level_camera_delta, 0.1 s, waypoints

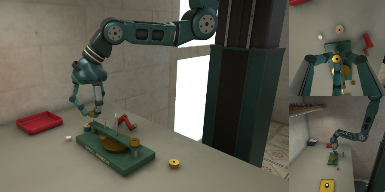R -156 242 599, 0 100 0, 99 0 13, 21, tips 0 -20 152, 16 9 152, -16 9 152. Base. Camera 340, 0 31 95, 100 0 0

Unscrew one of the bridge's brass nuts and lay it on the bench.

R491497483500500500485t500506498i492494496m506496497
